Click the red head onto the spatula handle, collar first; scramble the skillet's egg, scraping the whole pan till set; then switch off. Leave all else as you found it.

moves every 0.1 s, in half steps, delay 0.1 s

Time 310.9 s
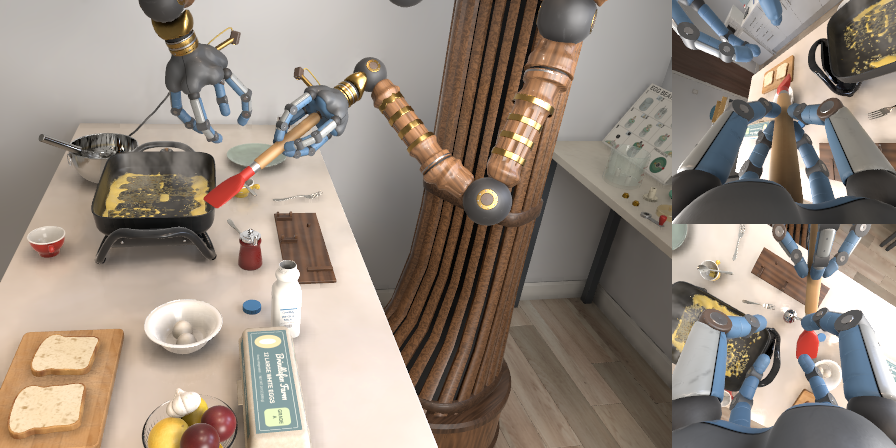C529 R449618561531591527499529404074t500453679i547500679m500547679r454500679e455543645 L481631574434543439435508576020t500521678i520501679m500481678r481500678e599653562

R568514484500494500500 Lt498481489
R572518515 Lt498481489
R556516525500500500500 Lt498481489
R537510521 Lt498481489
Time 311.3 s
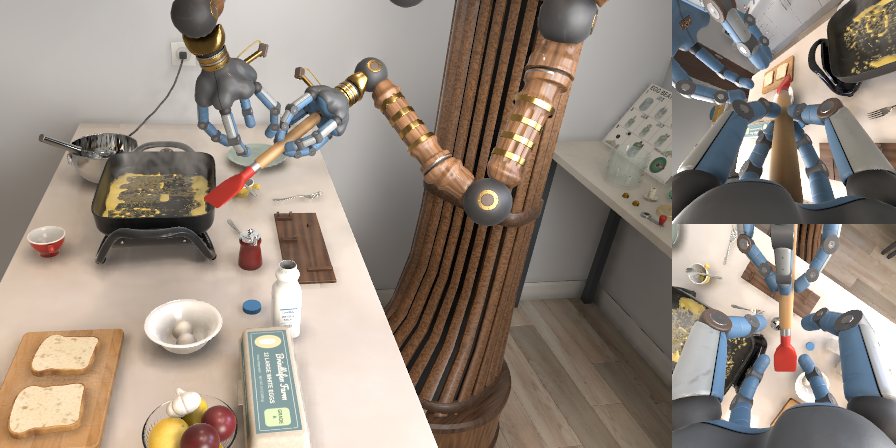C529 R464622558530591529502530405074t500453679i547500679m500547679r454500679e458544640 L482631574433543439436508576020t500521678i520501679m500481678r481500678e599653562

R519506512 Lt498481489
Lt498481489
Lt498481489
Lt498481489
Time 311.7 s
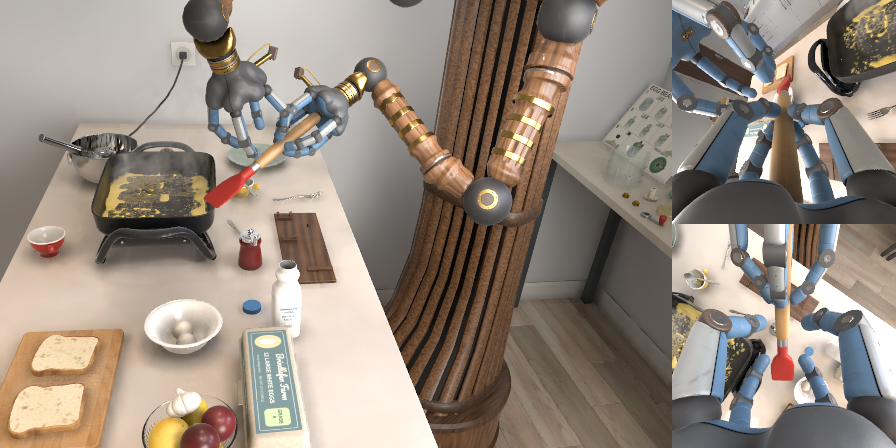C529 R467623560530591529502530405074t500453679i547500679m500547679r454500679e456545643 L481631574433543439436508576020t500521678i520501679m500481678r481500678e599653562

Lt498481489
Lt498481489
R503498502 Lt498481489
R502498504 L502500501t498481489
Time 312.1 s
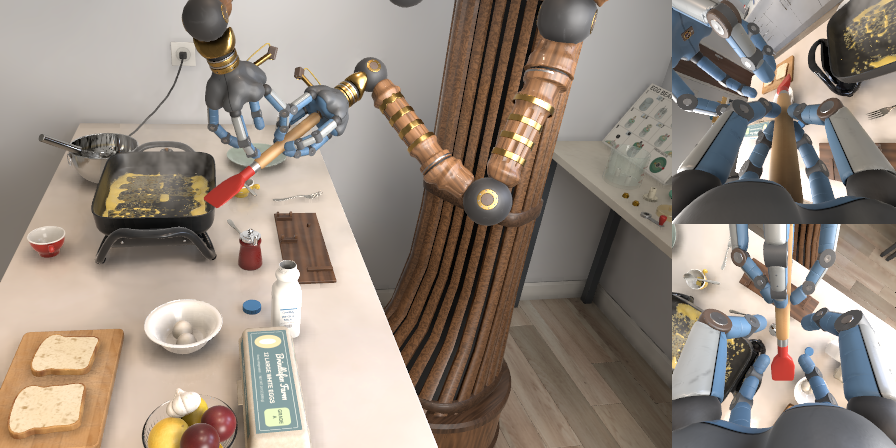C529 R467623560531591529502530405074t500453679i547500679m500547679r454500679e456545643 L481631574433543439436508576020t500521678i520501679m500481678r481500678e599653562

Lt498481489m500525485
Lt498481489
Lt498481489
Lt498481489
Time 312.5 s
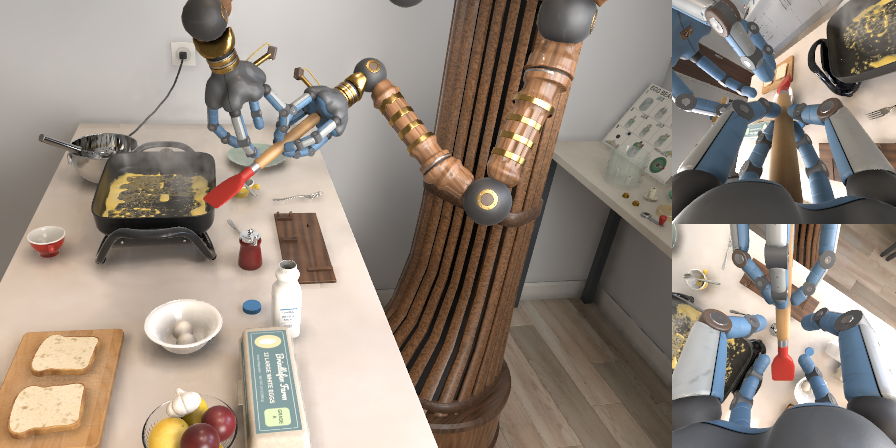C529 R466623560531591529502530405074t500453679i547500679m500547679r454500679e456545643 L481632574433543439436508576020t500521678i520501679m500481678r481500678e599653562

R506502502t500506499i496500500m500496500r504500500e505502494 Lt498481489
R510510507m500495500e502502497 Lt498481489
R516518512t500506500i496500500m500495500r504500500 Lt498481489
R521530519t500505500i496500500m500495500r504500500 Lt498481489
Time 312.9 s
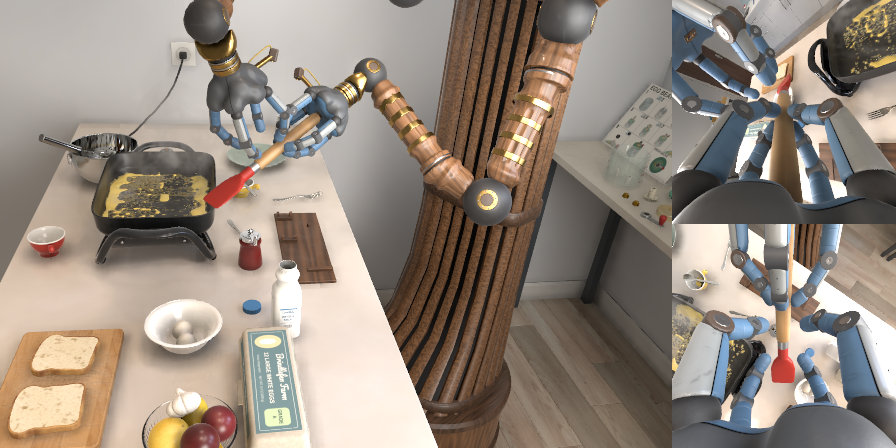C529 R467625561531591529502530405065t500459679i544500679m500543679r457500679e456544643 L481632574433543439436508576020t500520678i520501679m500481678r481500678e599653562

R523538520t500505500i496500500m500495500r504500500 Lt498481489
R517538513t500505500i496500500m500495500r504500500 Lt498481489
R510534507t500505500i496500500m500495500r504500500 Lt498481489
R503528502500502500500t500505500i496500500m500495500r504500500e502518494 Lt498481489
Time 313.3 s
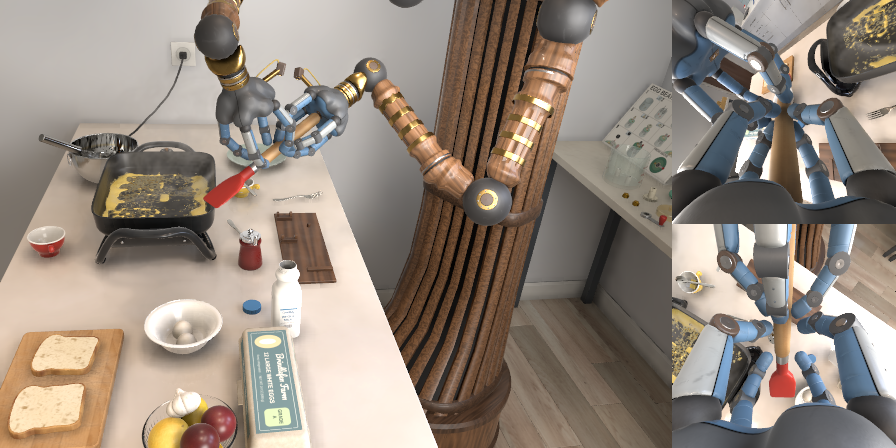C529 R471633564531591529502530405053t500465679i539500679m500537679r461500679e454548646 L481632575433543439436508576020t500520678i520501679m500481678r481500678e599653562

R503520500t500505500i496500500m500495500r504500500e505510491 Lt498481489
Rt500499500i496500500m500495500r504500500 Lt498481489r527501483
Ri496500500m500495500r504500500 Lt498481489m500526484
Ri496500500m500495500r505500500 Lt498481489
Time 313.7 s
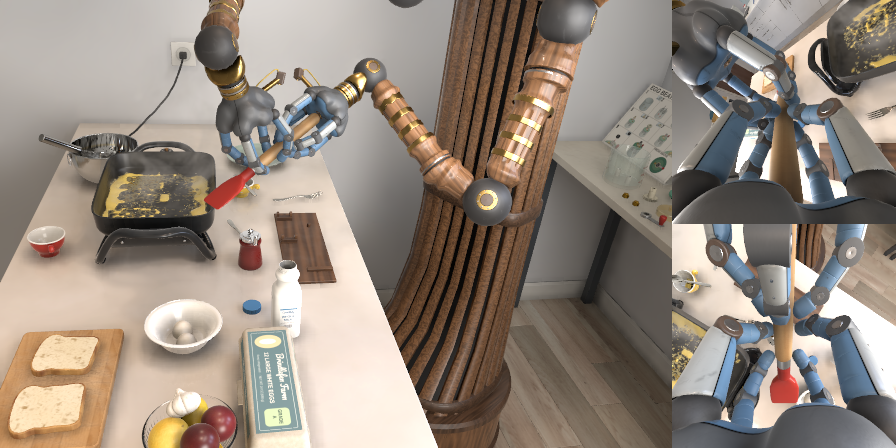C529 R471637564531590529501530405045t500467679i534500679m500532679r466500679e454550646 L481632574434543439435508576020t500520678i520501679m500481678r481500678e599653562

Ri495500500m500495500r505500500 Lt498481489
Ri495500500m500494500r499500500 Lt498481489
Ri495500500m500500499 Lt498481489
Ri495500500r499500499 Lt498481489
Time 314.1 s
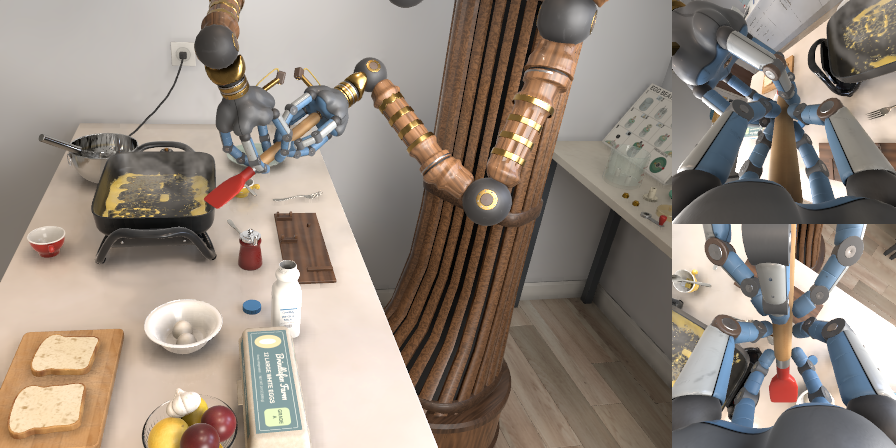C529 R471637564531591529501530405042t500466679i529500679m501527680r467500679e454550646 L481632575434543439436508576020t500520678i520501679m500481678r481500678e599653562

Rt500501499i499500499m499497498r502500499 Lt498481489
Rt500505498i494500497m499490497r509500497 Lt498481489
Rt500509496i489500494m500485494r514500494 Lt498481489
Rt500511495i486499493m500484493r516501493 Lt498481489
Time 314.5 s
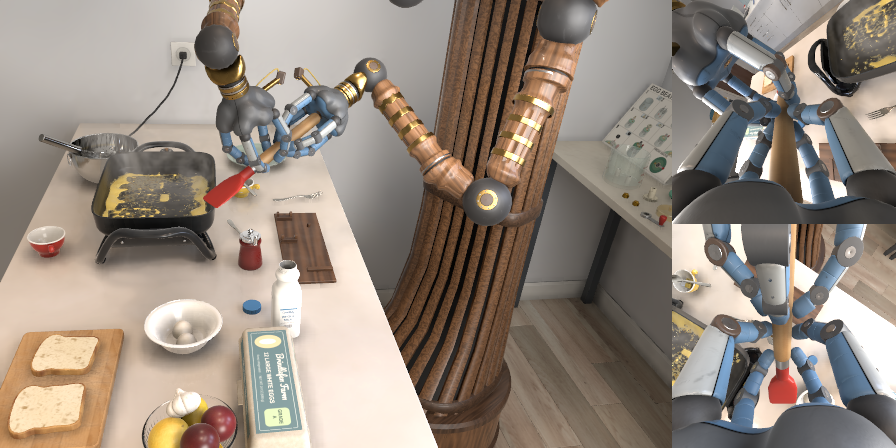C529 R471637564531591529501530405040t500466679i527500678m501525678r468499679e454550646 L481632574433543439436508576020t500520678i520501679m500481678r481500678e599653562

Rt500510496i488498495m498486494 Lt498481489r528501483
Rm496488494 Lt498481489r528501482
Ri490496495m495489494 Lt498481489
R506498499m495488494 Lt498481489r527501483
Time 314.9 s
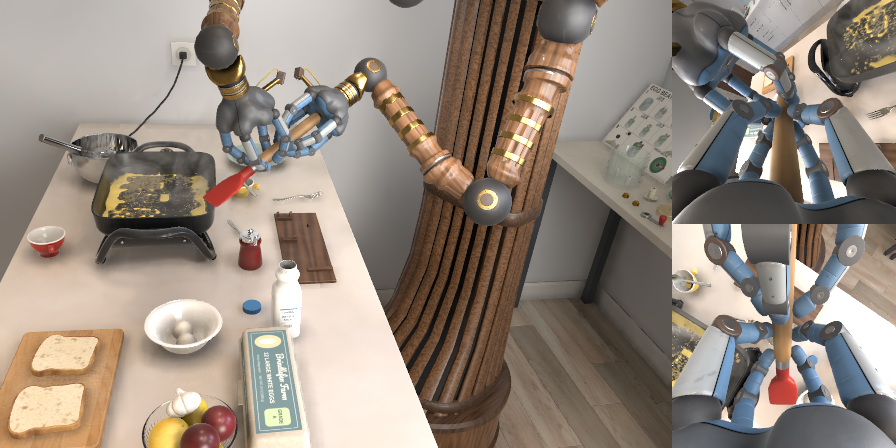C529 R471637564531591529501530405036t500468678i524502677m503523678r469499678e454550646 L481631575433543439436508576020t500520678i521501679m501481678r481500678e599653562

Ri490495495m494488494 Lt498481489
Lt498481489
Lt498484491i474499484m499522487r524501486
Ri490494495m493489494 Lt499493496i489500494m500510495r510500494
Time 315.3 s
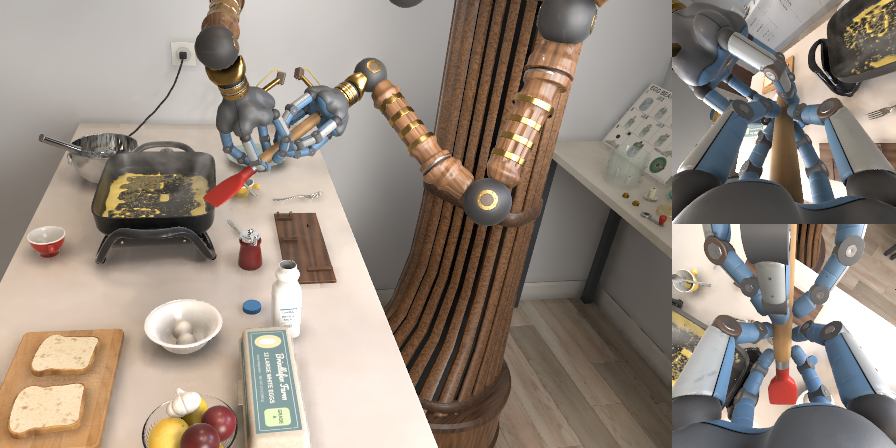C529 R471637564531591529501530405036t500468678i524501677m503523678r469499678e454550646 L481632574433543439436508576020t500520678i521501679m501481678r481500678e599653562

Lt500501500i501500500m500499500r499500500
Lt500501500
Ri491493495r514503494 Lt500502500i501500500m500499500r499500500
Lt500502500i502500500m500499500r498500500
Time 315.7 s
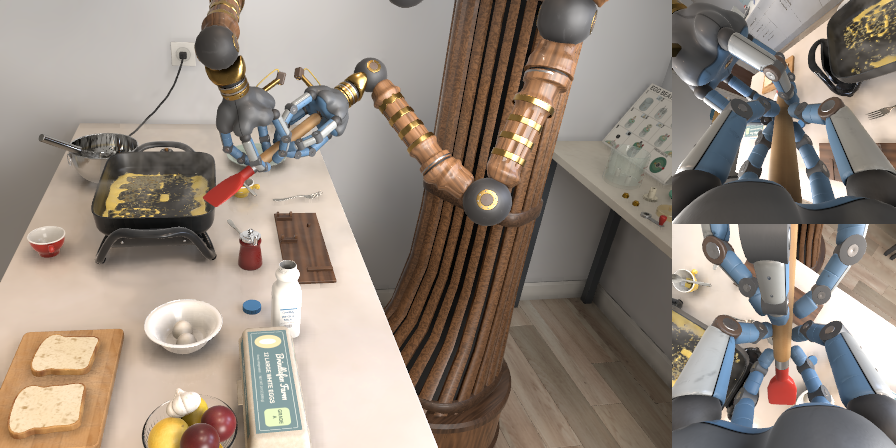C529 R471637564531591529501530405035t500468678i524501677m502523677r469498678e454550646 L481632574433543439436508576024t500522678i523501680m501478679r479500678e599653562

Lt500504500i505500500m500496500r496501500
Rt500510496i491492496m492489495 Lt500510500i511500499m500489499r488501500
R502496501 Lt500512500i513500499m499484499r487500500
Li509499500m499489500r490500501
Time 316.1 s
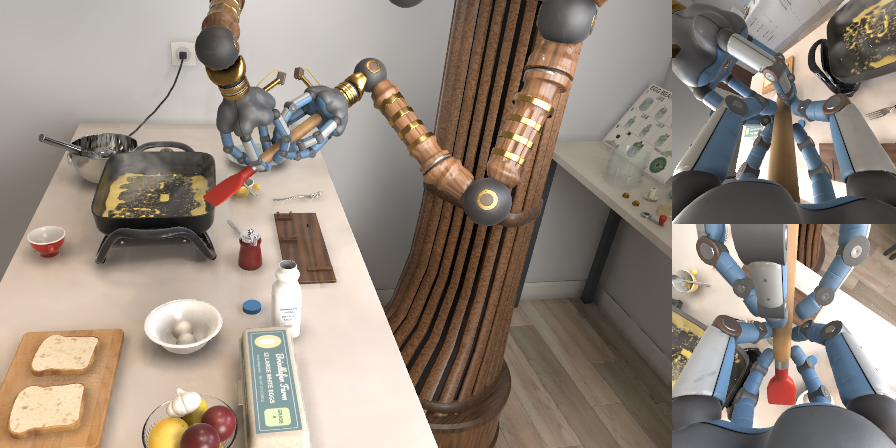C529 R471637564531591529501530405035t500468678i524501677m502522677r469498678e454550646 L481632574433543439436508576039t500530678i530501679m501471678r471500678e599653562

hold
Rt500510495i491491496m492490495r514505494 Lm500499501
Lt500501501i501500500r499500500
L504498501
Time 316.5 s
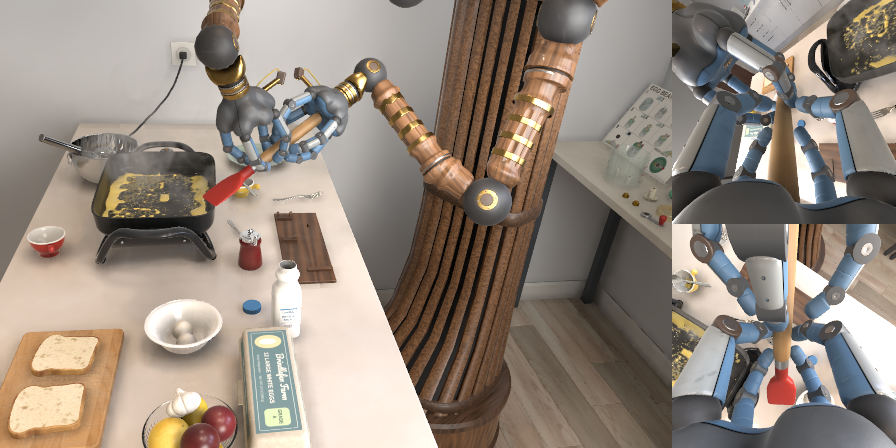C529 R471637564531591529501530405035t500468678i525501677m502522678r469498678e454550646 L481632574433543439436508576054t500536678i536500679m500463679r464500679e599653562

hold
Rm491490494 L503498502
L505498504
R496502495 L511494509e505508516
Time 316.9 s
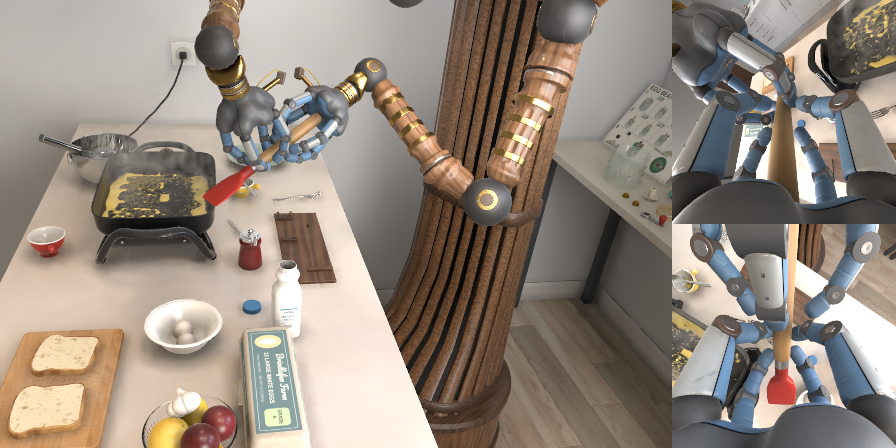C529 R471637564531591529501530405035t500468678i525501677m502522677r469498678e454550646 L481631575433543439436508576055t500537679i537500679m500463679r464500679e599653562

R488508486 L519488515e509518535
R474518472 L529482528e507520540
R457528457 L542474537e508524552
R449532451 L541474529e515526559
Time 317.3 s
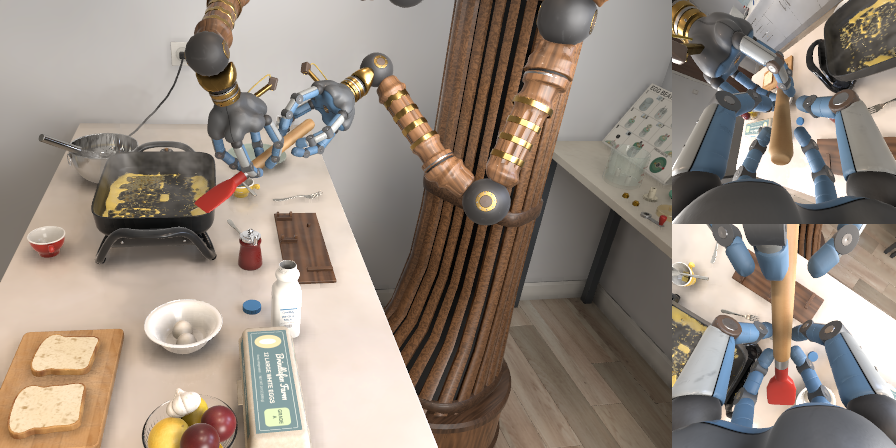C529 R466640560531590529501530405035t500468678i524501677m502522677r469498678e456552642 L486628579433543439436508576055t500537679i537500679m500463679r464500679e601656568

R454532452m491490495r514506495 L536480515502498501500e519524555
R470524470496494505500 L533486487504496505500e532520537
R492516494491488508500 L534490458507494508500e545520524
R511508516485482509500 L538490441510492510500e551520522
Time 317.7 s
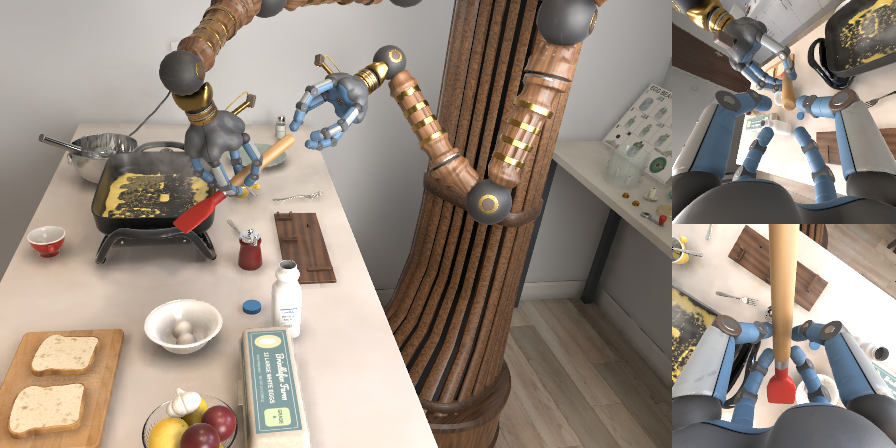C529 R457647551530591529504529404035t500468678i524501677m502523677r469498679e464560629 L493625579433543439434505575055t500537679i537500679m500463679r464500679e606662580

R524506534483476509500 L537490435511492511500e553520526
R531504542481474511500 L537490432511492511500e550516531
R536508545480470513500 L534490426511492511500e539512528
R539512548479466511500 L531490418511492511500e531510519
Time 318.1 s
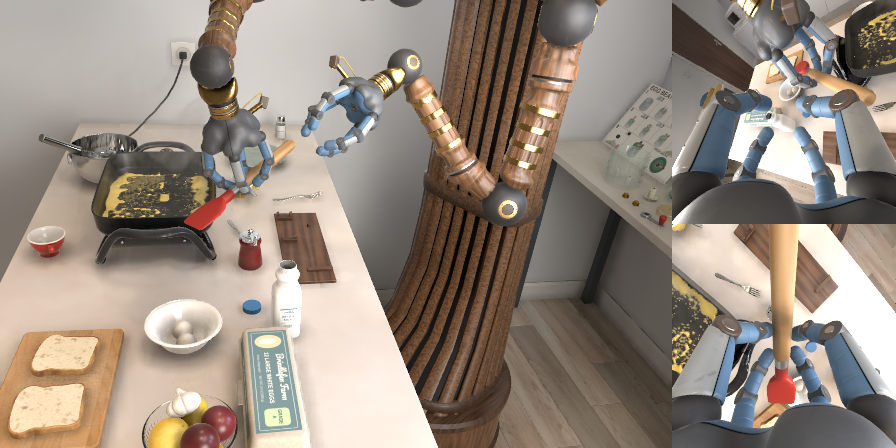C529 R462649558517596521520518404035t500468678i524501677m502523677r469498679e456554642 L501623564433544440430492571055t500537679i537500679m500463679r464500679e617666587

R543518553477462510500 L528490408510490513500e522504504
R545528560477458510500 L524488393512488514500
R547542567480458510500 L522488383515490514500
R545550563484462508500i492492496r514507494e481510554 L520488382515490514500
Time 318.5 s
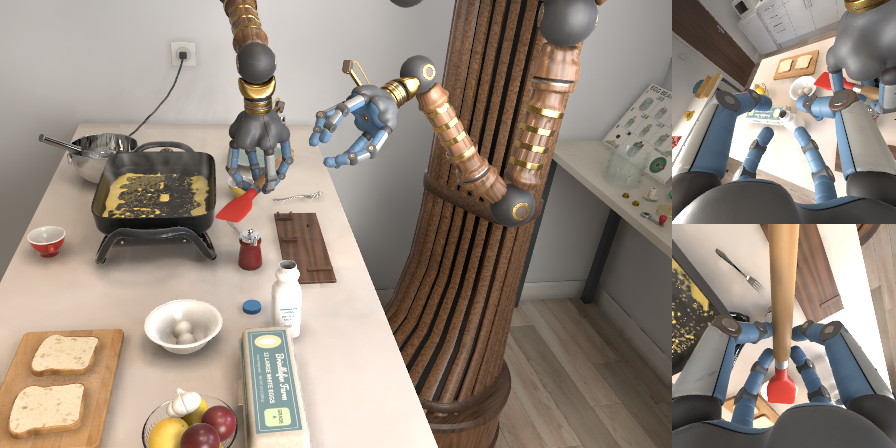C529 R470656570503600507548504412035t500468678i524501677m502523677r469498679e448549659 L506621542433543439427478565055t500537679i537500679m500463679r464500679e623667589

R539556555489468504500e487518540 L521488385515490514500
R533562548494472501500e492530524 L518488401513492513500
R530566546500476500500e495538514 L514490423508494509500
R527568546500478500500e494540511 L511492450505496506500
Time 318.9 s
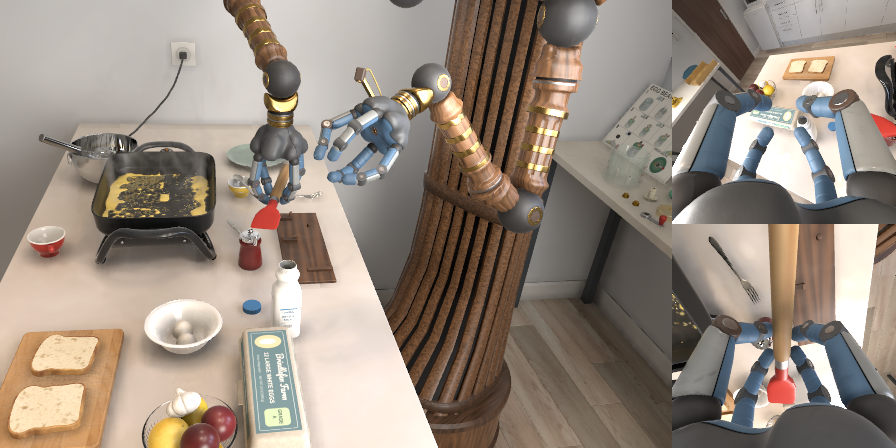C529 R478669581499600500568500426035t500468678i524501677m502523678r469498679e445553669 L510618518433543439426465557055t500537679i537500679m500463679r464500679e625665577

R526566545500478500500e497536510 L508496473502496504500
R524564544500478500500e498538509 L505496491
R522558537500480500500e500534503 L503498500500500500500
R516542528501486498500
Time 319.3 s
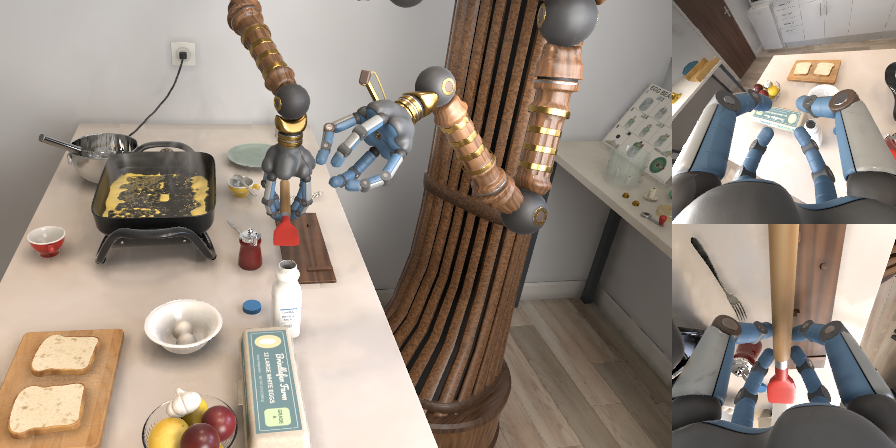C529 R483685591499600500579500439035t500468678i524501677m502523678r469498679e444561672 L510618512434543439425462555055t500537679i537500679m500463679r464500679e626664574

R512524517500492500500
R507508508
hold
hold
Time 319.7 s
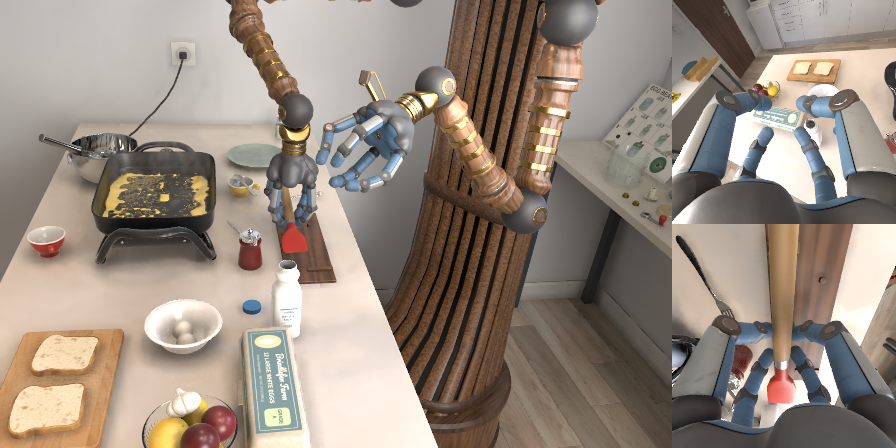C529 R485690594500600499582500443035t500468678i524501677m502523678r469498679e444565673 L510618512433543439425462555055t500537679i537500679m500463679r464500679e626664574

hold
Rr515507493
hold
hold
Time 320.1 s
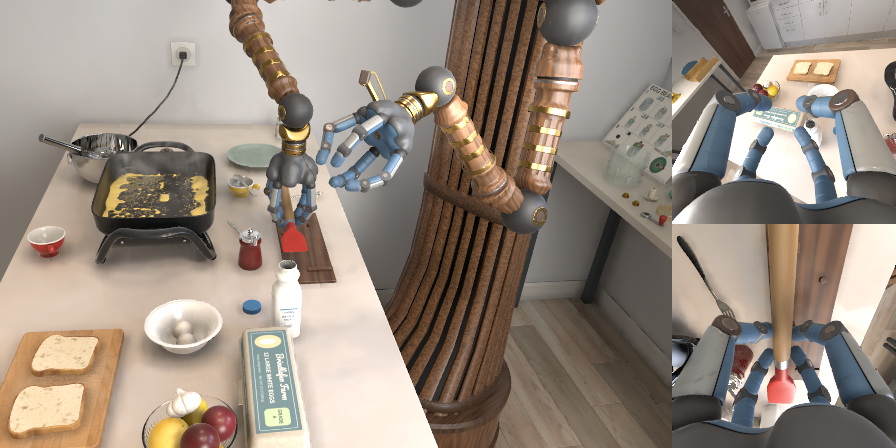C529 R485689594500600499582500443035t500468678i524501677m502523678r469499679e444564673 L510618512433543439425462555055t500537679i537500679m500463679r464500679e626664574

R500498500
hold
hold
R503508502
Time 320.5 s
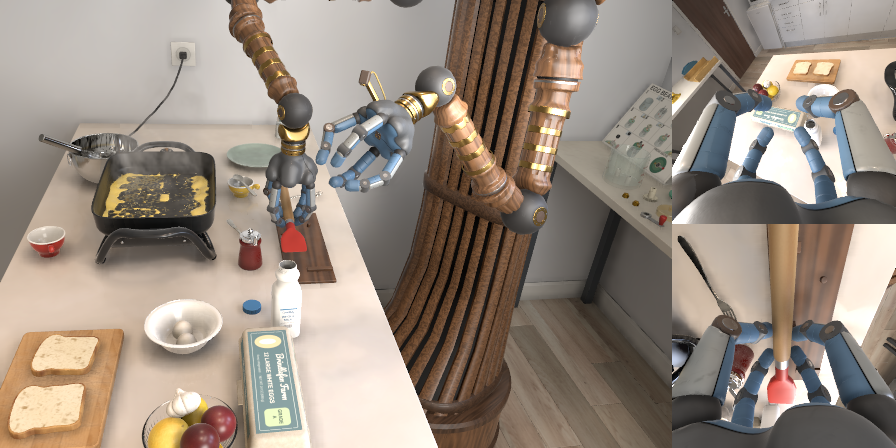C529 R485689593500600499582500443035t500468678i524501677m502523678r469499678e444564673 L510618512433543439425462555055t500537679i537500679m500463679r464500679e626664574

R505520504502498501500
R505530504
R504532501500498500500
R504528501
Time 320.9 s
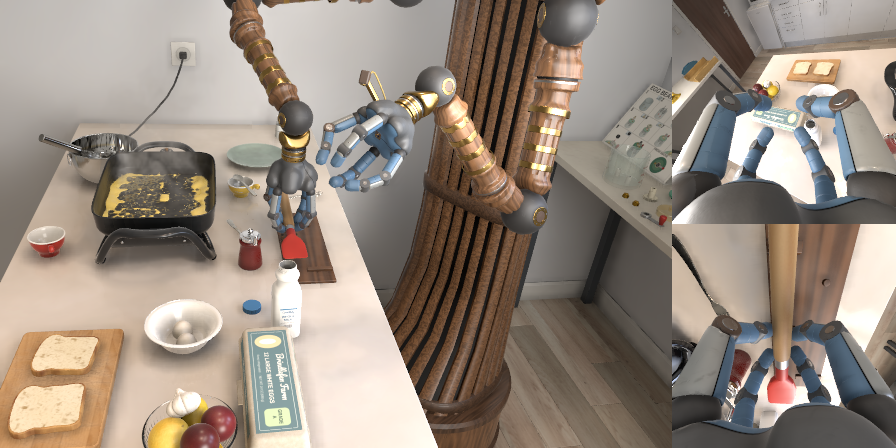C529 R485695594499600500583501444035t500468678i524501677m502523678r469499678e445568672 L510618512433543439425462555055t500537679i537500679m500463679r464500679e626664574

R502522501
R502520501
R502516501e503510492
R502508501
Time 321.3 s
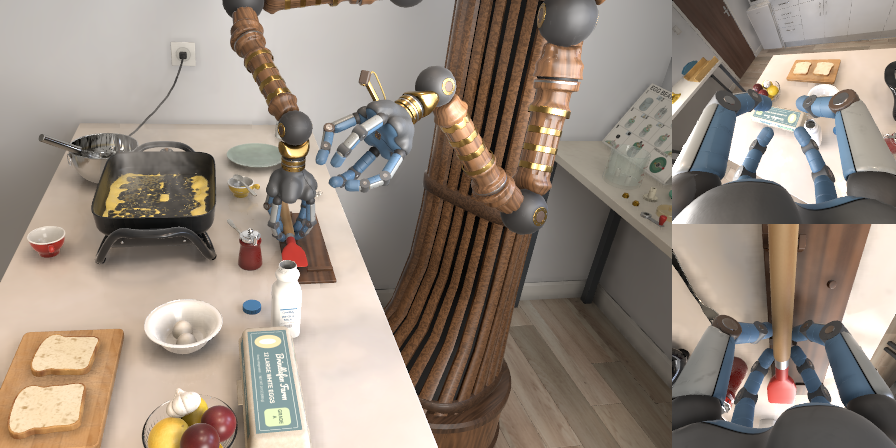C529 R485701594500600500583500444035t500468678i524501677m502523678r469499678e445572671 L510618512433543439425462555055t500537679i537500679m500463679r464500679e626664574

hold
hold
hold
R500500503
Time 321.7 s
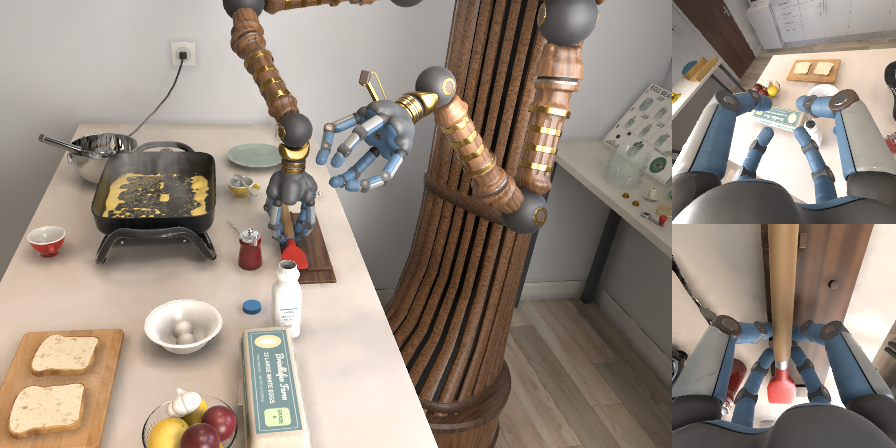C529 R485701594499600500583500444035t500468678i524501677m502523678r469499678e446573670 L510618512433543439425462555055t500537679i537500679m500463679r464500679e626664574

R500502503
R502502501
hold
hold
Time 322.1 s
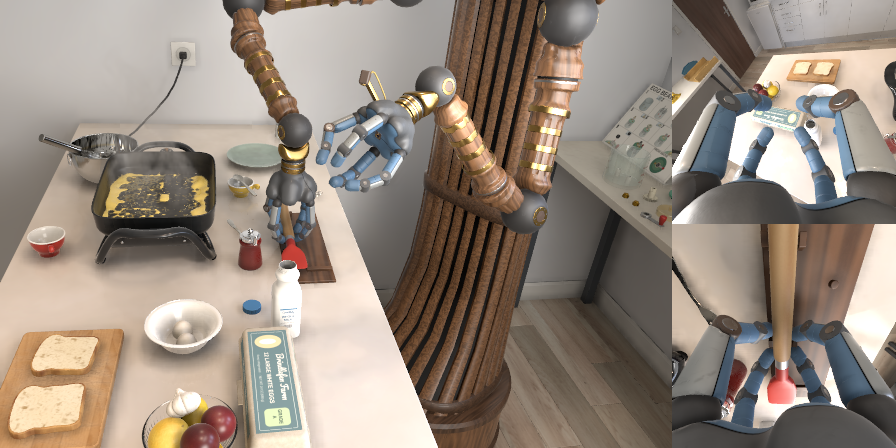C529 R485702594499600500583500444035t500468678i524501677m502523678r469499678e446573671 L510618512433543439425462555055t500537679i537500679m500463679r464500679e626664574

Rt500505498i496496498m496494497r508504497
Rt500499500i499500500m500499500r501500500
R503500502i501500500m500501500r499500500
Rt500499500i501499500m499502500r498500500
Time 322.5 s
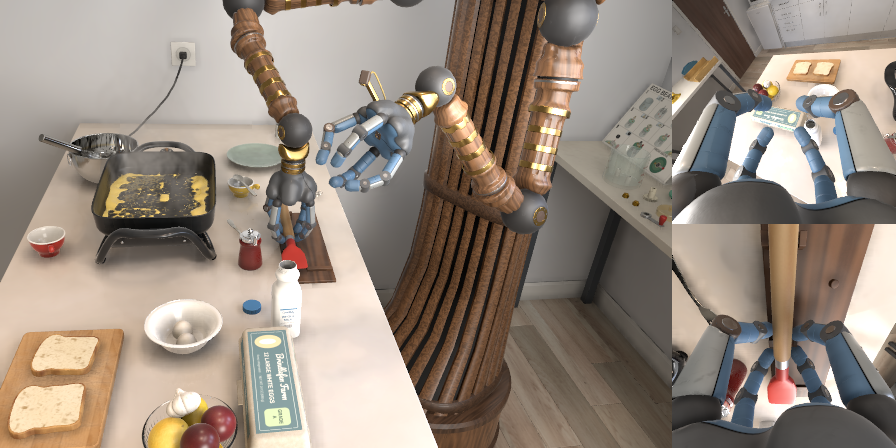C529 R485702594499600500583500444037t500467678i525502678m503523678r468498679e446573671 L510618512433543439425462555055t500537679i537500679m500463679r464500679e626664574

Rt500498500i502499500m499503500r498501500
Rt500497500i503499500m499503500r497501500
Rt500490500i514499500m499514500r492501500
Ri515499501m498516501r491501500
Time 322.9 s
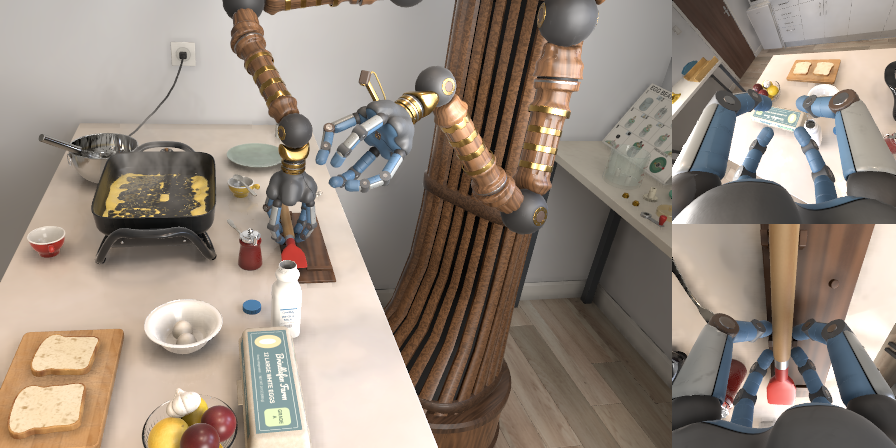C529 R485702594499600500583500444044t500464678i528501678m502527678r465499679e446573671 L510618512433543439425462555055t500537679i537500679m500463679r464500679e626664574

Rt500495500
Rt500500501m499507501r497501500
hold
Rt500501500
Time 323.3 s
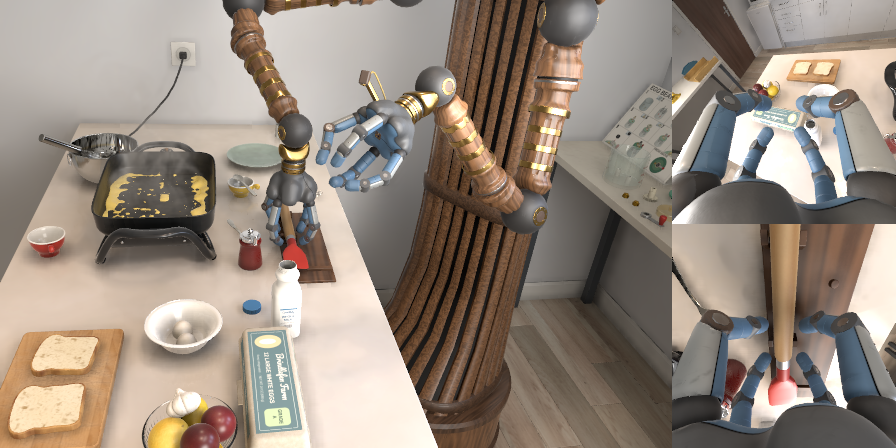C529 R485702594499600500583500444065t500457679i542500679m500542679r458500679e446573671 L510618512433543439425462555055t500537679i537500679m500463679r464500679e626664574

R502496501
hold
R502490501
R502480501
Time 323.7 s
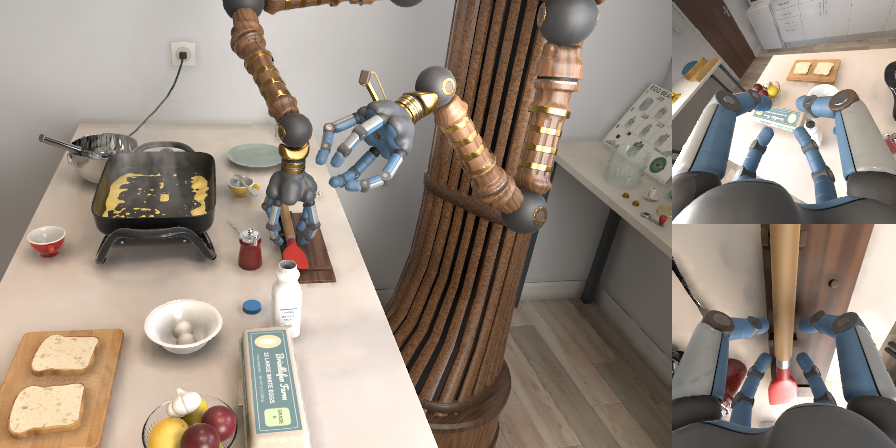C529 R485701594499600500583500444065t500458679i542500679m500542679r458500679e446573671 L510618512433543439425462555055t500537679i537500679m500463679r464500679e626664574

R502468501
R502458501
R503444500e496462502
R503426500e496448502
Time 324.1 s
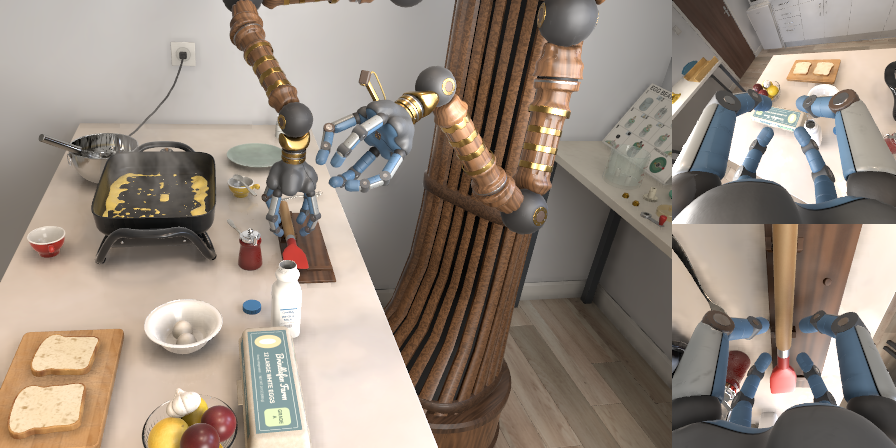C529 R485694594499600500583500444065t500458679i542500679m500542679r458500679e445569672 L510618512433543439425462555055t500537679i537500679m500463679r464500679e626664574

R503412500e494440511
R502408501e496442515
R502420501e499450512
R504446501e500470507
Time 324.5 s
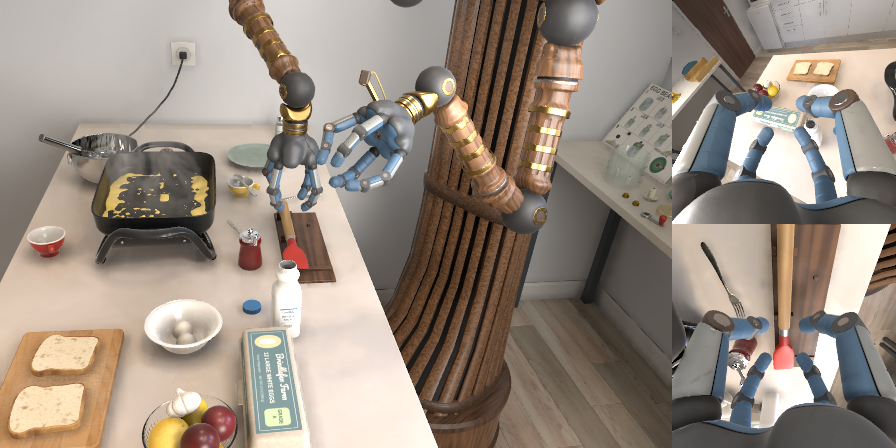C529 R485675594499600499583500444065t500458679i542500679m500542679r458500679e444555675 L510618512433543439425462555055t500537679i537500679m500463679r464500679e626664574

R502472501e500484503
R502490501
hold
hold
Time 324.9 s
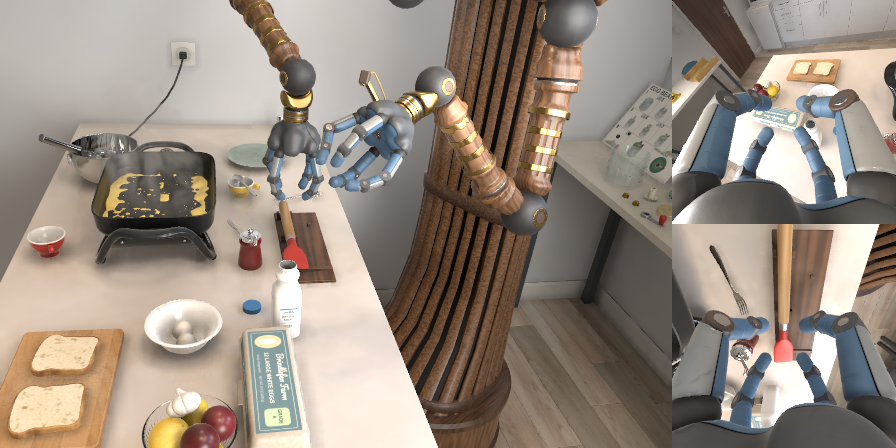C529 R485669594499600500583500444065t500458679i542500679m500542679r458500679e444550676 L510618512433543439425462555055t500537679i537500679m500463679r464500679e626664573

L503498502
hold
hold
hold
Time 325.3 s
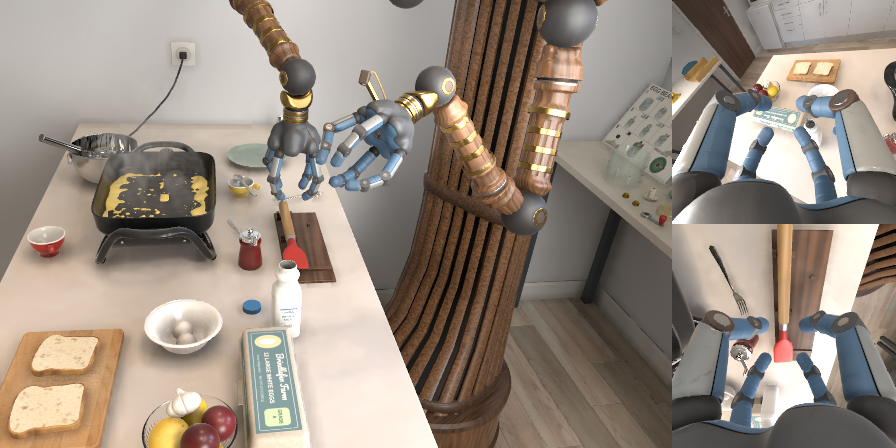C529 R485669594499600500583500444065t500458679i542500679m500542679r458500679e444550676 L510618512433543439425462555055t500537679i537500679m500463679r464500679e626664573

hold
hold
hold
hold
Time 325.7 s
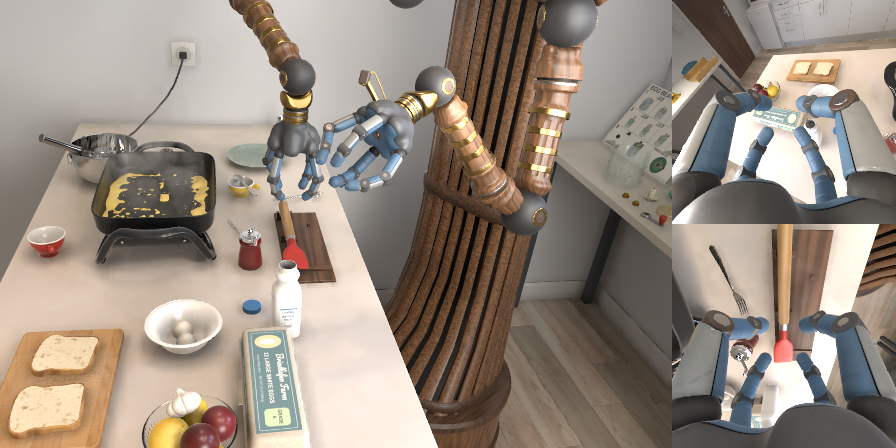C529 R485669594499600500583500444065t500458679i542500679m500542679r458500679e444550676 L510618512433543439425462555055t500537679i537500679m500463679r464500679e626664573

hold
hold
hold
hold
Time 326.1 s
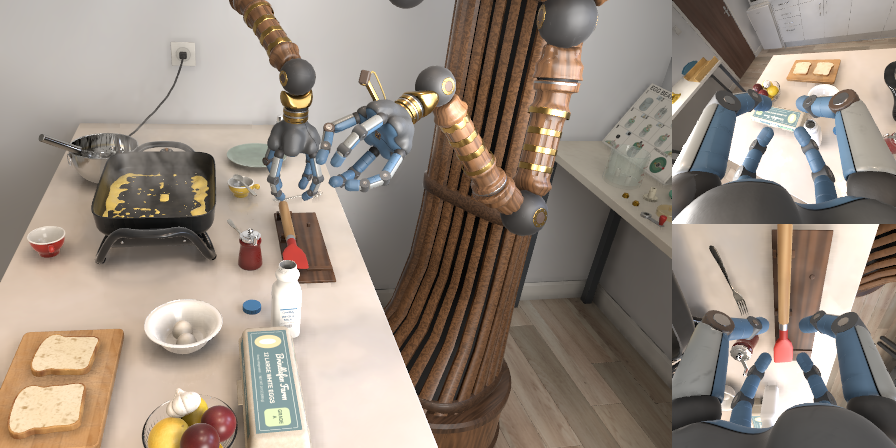C529 R485669594499600500583500444065t500458679i542500679m500542679r458500679e444550676 L510618512433543439425462555055t500537679i537500679m500463679r464500679e626664573

hold
hold
hold
hold
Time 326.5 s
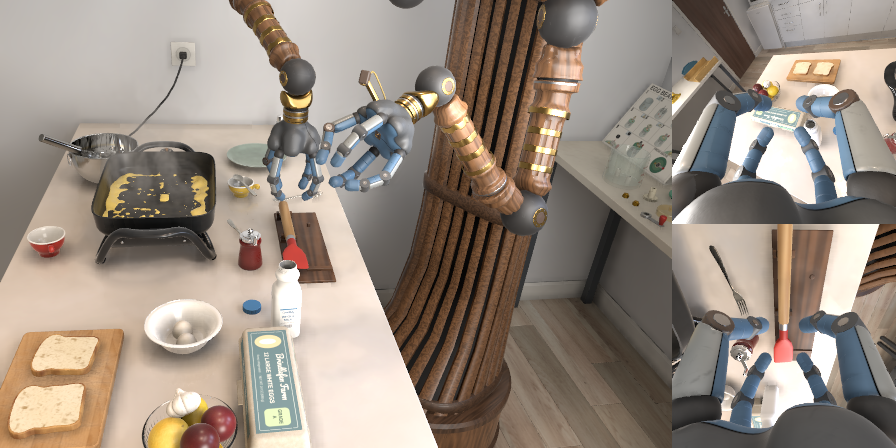C529 R485669594499600500583500444065t500458679i542500679m500542679r458500679e444550676 L510618512433543439425462555055t500537679i537500679m500463679r464500679e626664573

hold
hold
hold
hold
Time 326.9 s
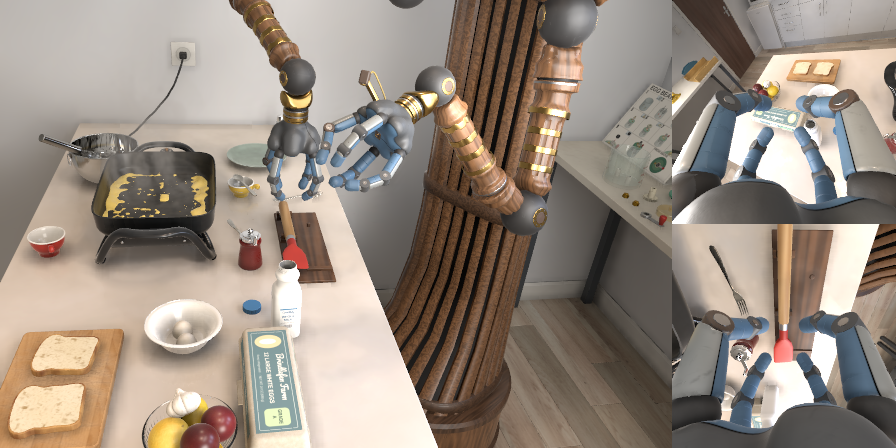C529 R485669594499600500583500444065t500458679i542500679m500542679r458500679e444550676 L510618512433543439425462555055t500537679i537500679m500463679r464500679e626664573

done
